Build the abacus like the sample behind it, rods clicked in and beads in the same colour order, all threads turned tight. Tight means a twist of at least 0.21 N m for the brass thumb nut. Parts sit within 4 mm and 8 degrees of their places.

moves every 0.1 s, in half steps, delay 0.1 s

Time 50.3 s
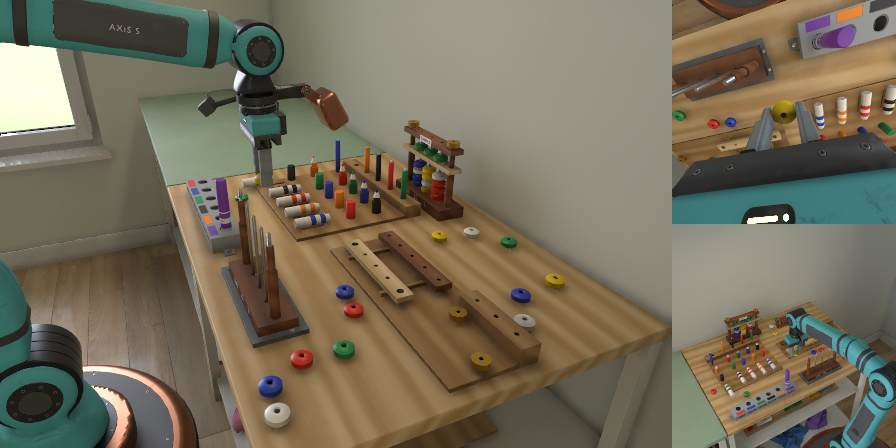C527 R465585461500600501463499593031

R506452385497498499500
R501456383
R498470386
R494488394
R493516420
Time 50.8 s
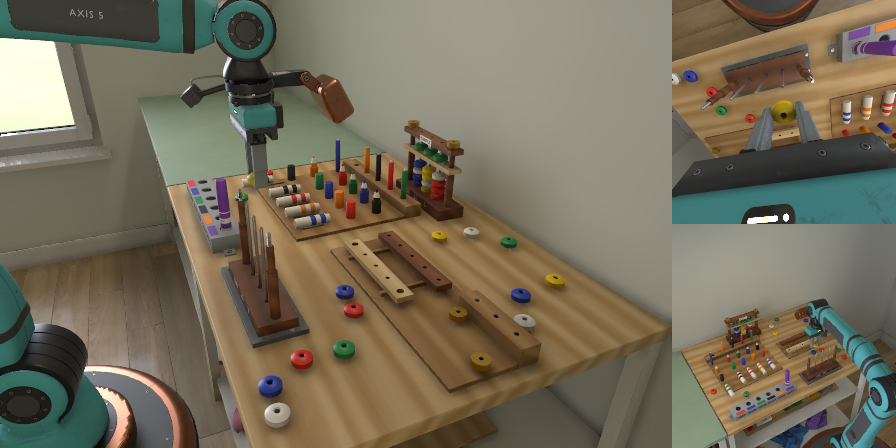C527 R466575436500600501462499592031

R494536447
R497540473498498501500
R499530490
R497516497
hold
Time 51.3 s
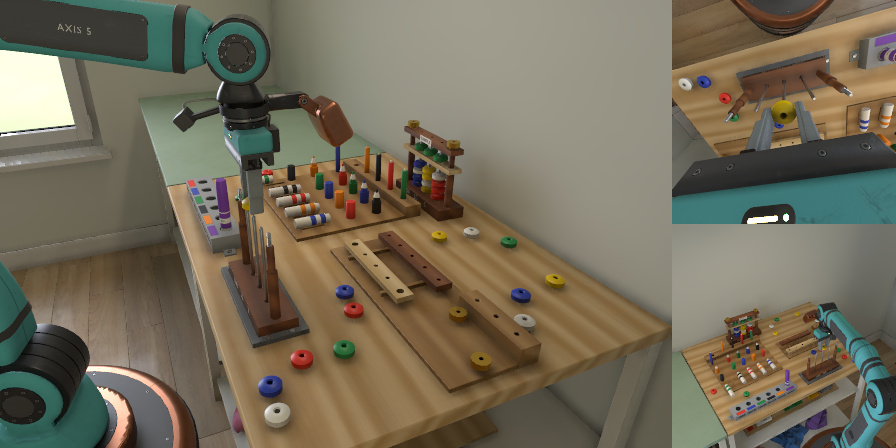C527 R465582427500600500461500592031

hold
R500498500
hold
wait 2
R498502501
R498508501
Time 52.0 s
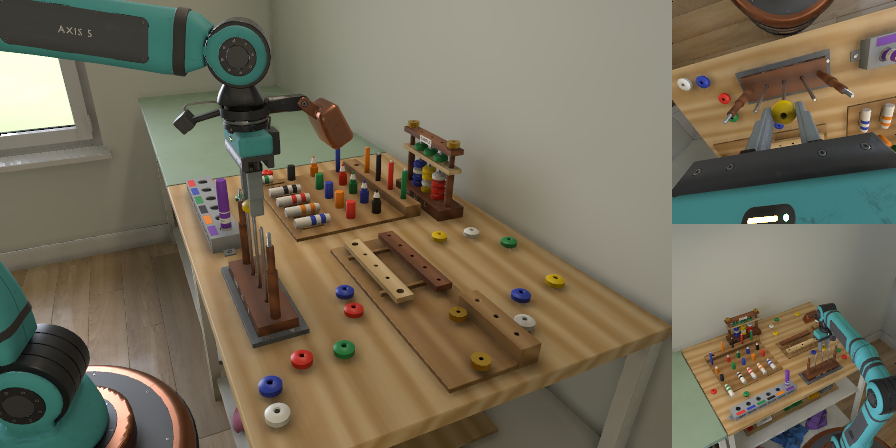C527 R465582427500600500461500592031

R498512501
R497514499
R497514499
R497518499
R499526498
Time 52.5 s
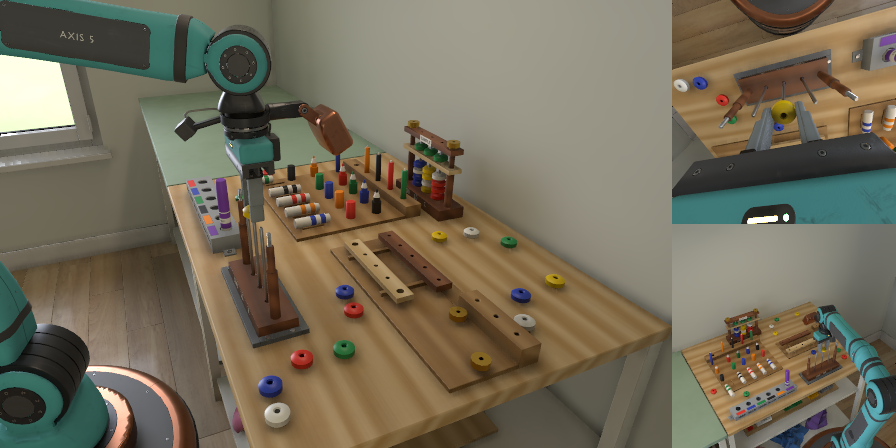C527 R465585427500600500461500592031

R499536498
R498552501
R498562501
R498566501
R497560499
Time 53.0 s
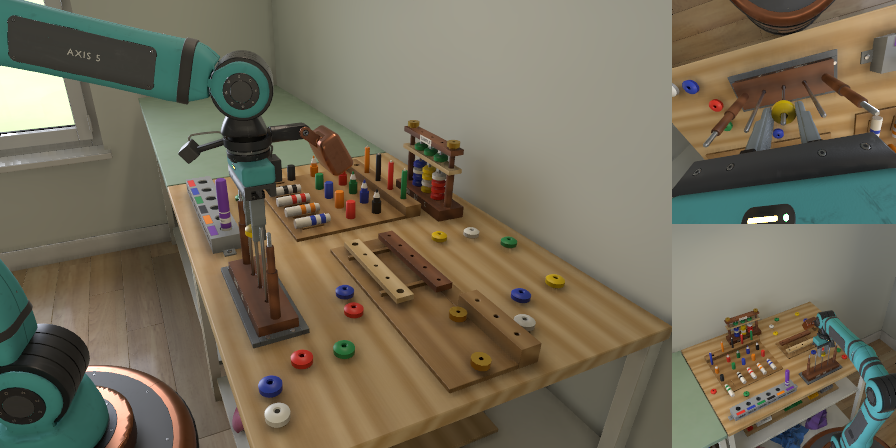C527 R465595427500600500461500592031

R497548499
R497532499500500500510
R497516499500500500507
hold
hold
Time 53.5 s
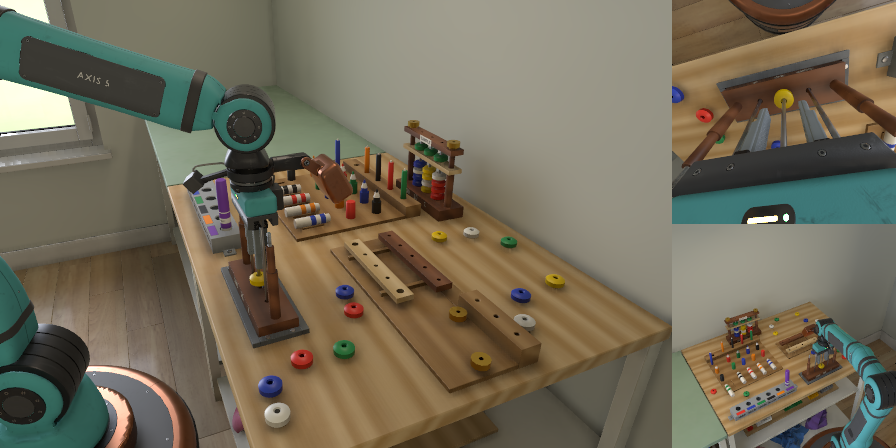C527 R465605427499600500461500592038

R500498500
hold
hold
hold
R497484499
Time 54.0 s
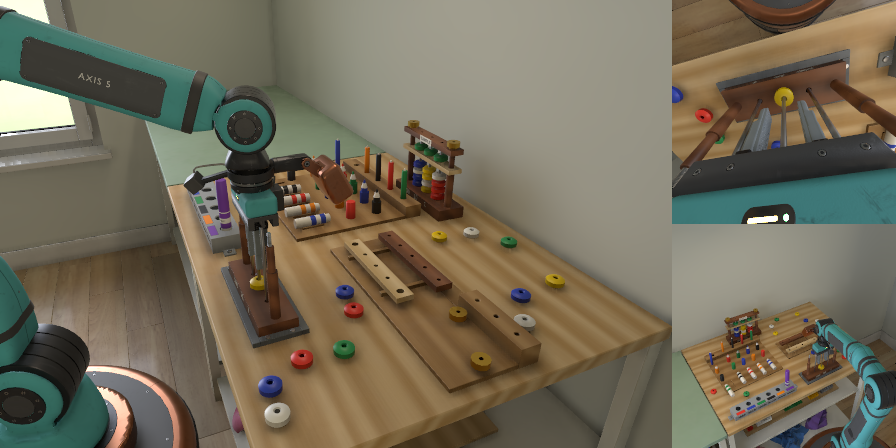C527 R465605427499600500461500592038

R497466499
R497434499
R500410500
R510400499
R526408495
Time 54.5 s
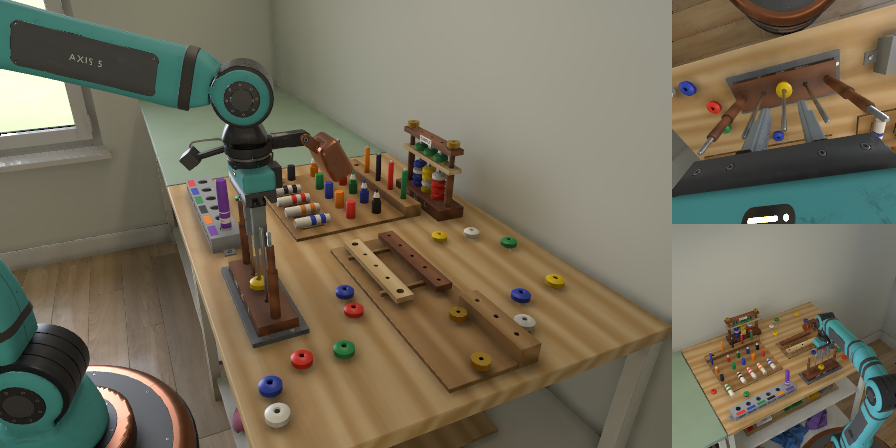C527 R465593427500600500461500592038

R561434487
R593462480500502500500
R617490476
R622506474500502500508
R623518476
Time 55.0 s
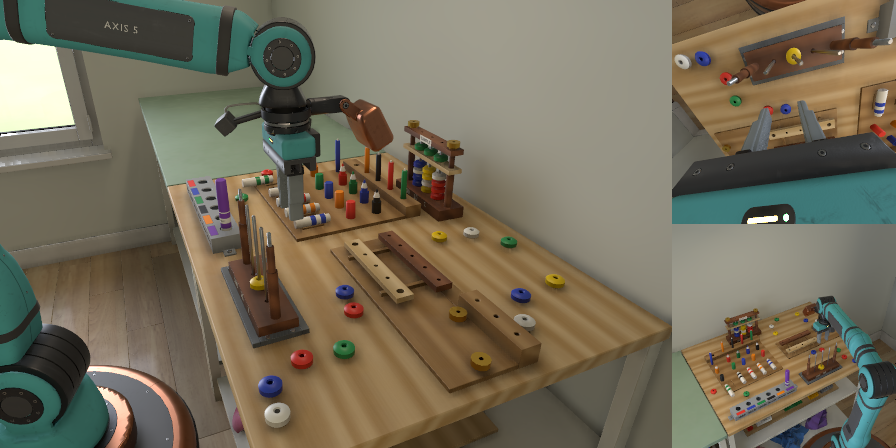C527 R483583423500600500462500592038

R622524474
R623526476
R623528476
R623528476
R623528476
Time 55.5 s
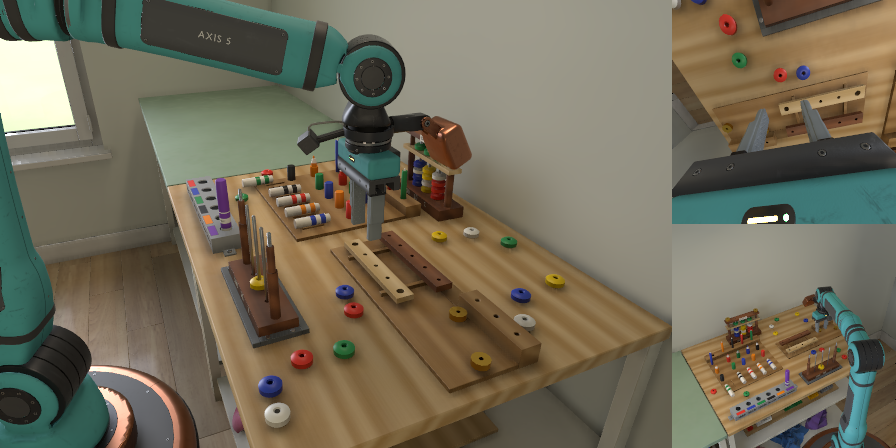C527 R511588418499600500462499593046

R621526476
R621526476499502498500
R621528476
R621530476
R619534477
